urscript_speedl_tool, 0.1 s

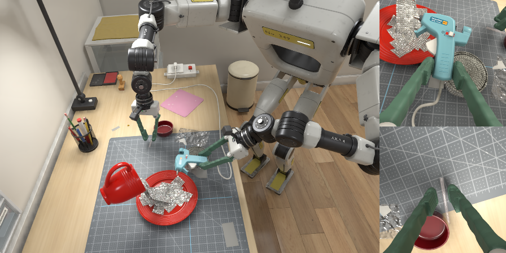R -205 796 749, -2 98 -17, -99 0 12, 18. L 14 751 584, -80 60 0, -2 -2 100, 32. Camera 837, -4 70 71, 100 5 0

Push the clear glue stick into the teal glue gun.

speedl(in_tool([-0.001, -0.002, 0.052, 0.00, 0.00, 0.00]), a=5) # right
rq_move(218) # right
speedl(in_tool([0.000, 0.000, 0.000, 0.00, 0.00, 0.00]), a=5) # left
rq_move(255) # left
